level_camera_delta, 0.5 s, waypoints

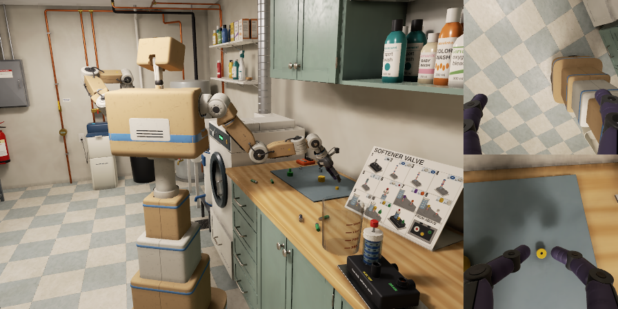R 509 576 1643, 54 84 9, 17 0 -99, 24, tips 0 -21 146, 0 20 147. L -618 366 2061, 0 100 0, 97 0 -23, 126, tips 0 75 146, 0 -74 147. Base. Camera 642, -1 26 97, 100 2 0

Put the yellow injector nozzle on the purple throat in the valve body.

R502541499500499500499i500501500 L500500500 B500500500
